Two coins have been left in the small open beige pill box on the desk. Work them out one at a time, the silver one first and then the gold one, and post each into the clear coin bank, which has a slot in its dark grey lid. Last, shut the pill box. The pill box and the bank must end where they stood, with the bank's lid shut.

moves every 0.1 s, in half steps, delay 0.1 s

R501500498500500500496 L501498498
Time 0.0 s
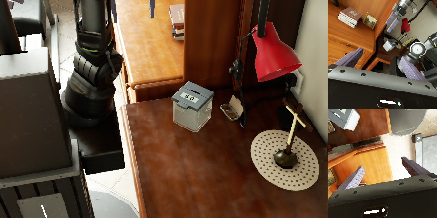C542 R472680556500600500402500481110e457596474 L379667563592537488502464407110e284653493

R506502492500504500500
R513504482501510498483
R529510464503522495500
R546518445504534493476
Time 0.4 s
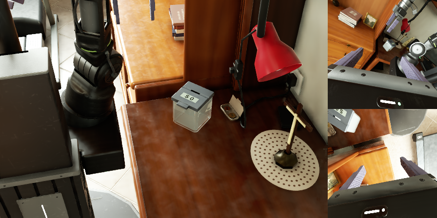C542 R475681553501600500401501486098e456596473 L379667563592537488502464407110e284653493

R560526435506542492500
R568530434508548491478
R576532438508550491500
R578534446508550491479e460502505
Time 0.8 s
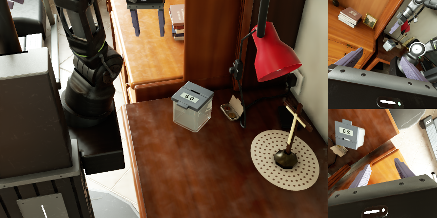C542 R488687540508600504402507520065e446598465 L379667563592537488502464407110e284653493

R581538456508550491500
R585540463510550491479
R589542470512550490500
R593542477512548492479
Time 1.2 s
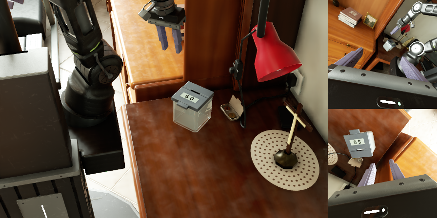C542 R506696531516599507418509556036e441597468 L379667563592537488502464407110e284653493

R594544487512548492500
R599548496514550492484
R597546503514546492500
R590542507515540494496
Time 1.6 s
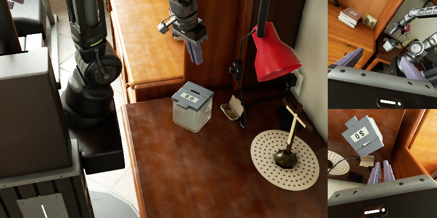C542 R527706528523597509444505583007e451595480 L379667563592537488503464407110e284653493

R571534508513532494500
R546522507509522495500
R524510505505512496500
hold
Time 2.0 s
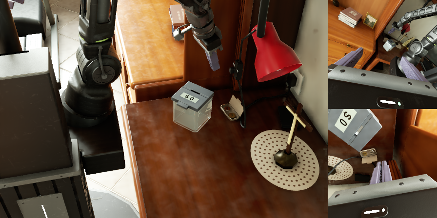C542 R541713530529595511464500593003e464596488 L379667563592537488503464407110e284653493

hold
R499500498
hold
hold
R505508496
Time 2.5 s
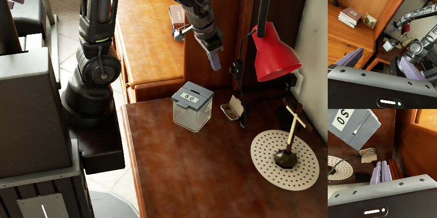C542 R541713530529595511464500593003e464596488 L379667563592537488502464407110e284653493

R510520493501500502500
R517538487499500502500
R524554483499500502500
R534568480499500502500
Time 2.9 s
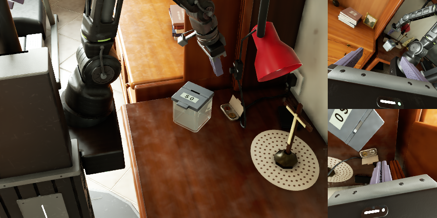C542 R544721528527596511464500593003e472598490 L379667563592537488502464407110e284653493

R536576479499500504500
R532574480499500504500
R527568484499500502500
R518556489
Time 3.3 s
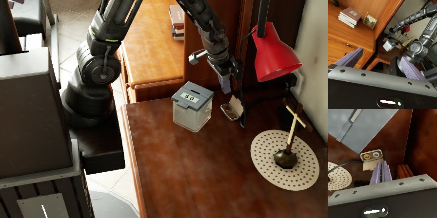C542 R551736524524597510464500593003e485603494 L379667563592537488503464407110e284653493

R508542493500500500500
R503530495
R499522496
R499512498
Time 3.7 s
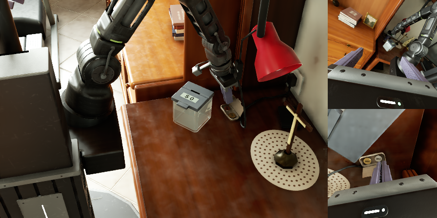C542 R553745523524597509464500593003e494608497 L379667563592537488503464407110e284653493

hold
hold
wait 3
R499496498
hold
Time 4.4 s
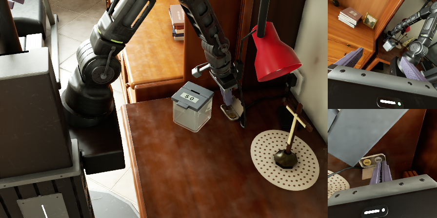C542 R552746523524597509464500593003e495609497 L379667563592537488502464407110e284653493

hold
hold
R501492496501500502500
R501488496503502503500
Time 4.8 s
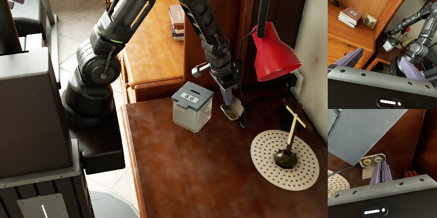C542 R552745523524597509464500593003e495609497 L379667563592537488502464407110e284653493

R502494493504502505500
R502502493504500505500
R501504496
hold
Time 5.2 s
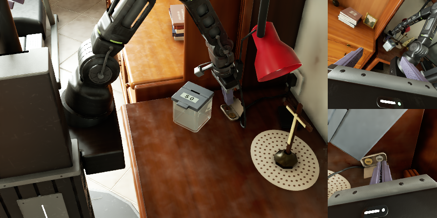C542 R553745522521597511465497593003e495609496 L379667563592537488502464407110e284653493

hold
R499506498502500493500
R499512498504502486500
R498514499506502484500
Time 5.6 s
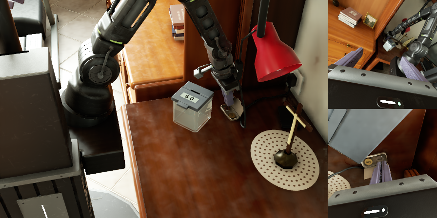C542 R553746522524596512465497593003e495609495 L379667563592537488502464407110e284653493

R498510499506500486500
R499508498504500491500
R501508498
R499508498
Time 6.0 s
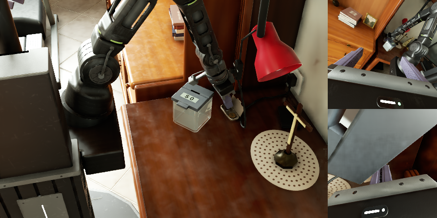C542 R553748522532593515465497594003e496609496 L379667563592537488502464407110e284653493

R499506498
hold
hold
R499502498500500500508
hold
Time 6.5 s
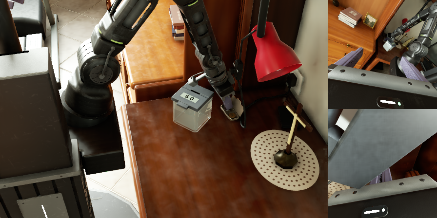C542 R553749522532593515465497594003e497610496 L379667563592537488502464407110e284653493

hold
hold
R498502501
R498496501
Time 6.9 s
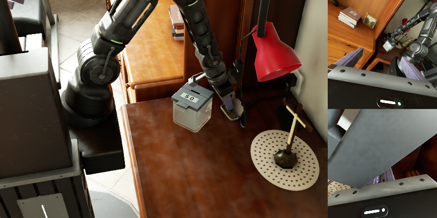C542 R553749522533593515465497594010e497610496 L379667563592537488502464407110e284653493

R498490499500500500513
R502490491
R506494486
R507500488
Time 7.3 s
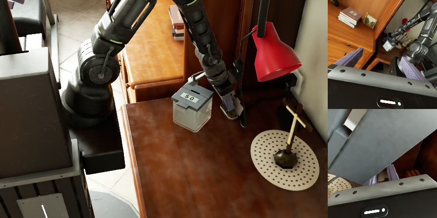C542 R553748521533593515465497594023e496609496 L379667563592537488502464407110e284653493

R501504496
R500506500
R499508498
hold
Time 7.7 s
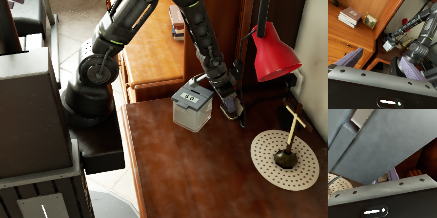C542 R554749520533593515465497594023e497610495 L379667563592537488502464407110e284653493

R498500499501500502512
hold
hold
hold
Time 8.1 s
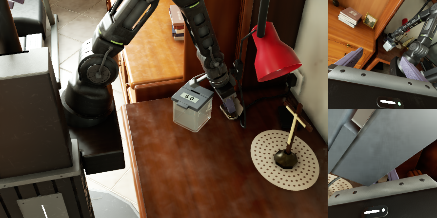C542 R554749520532594515465497594025e497610494 L379667563592537488502464407110e284653493

hold
R500502500
R500500500
R500494500
R500486500500500500489
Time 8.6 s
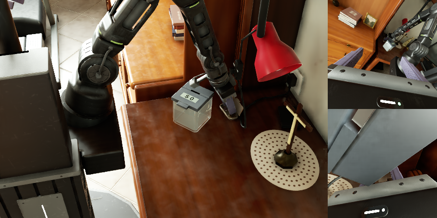C542 R554749520532594515465497594035e497610494 L379667563592537488502464407110e284653493

R501484502497500505500
R499486502493500510500
R499488504489500514500
R501488502489500514500
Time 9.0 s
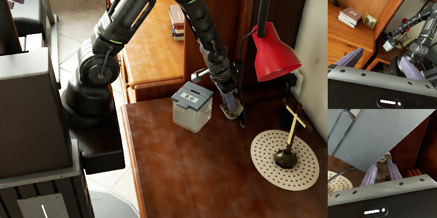C542 R553746520527596512465498594028e495609495 L379667563592537488503464407110e284653493

R499492498494500508500
hold
hold
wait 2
R501506498502500493500
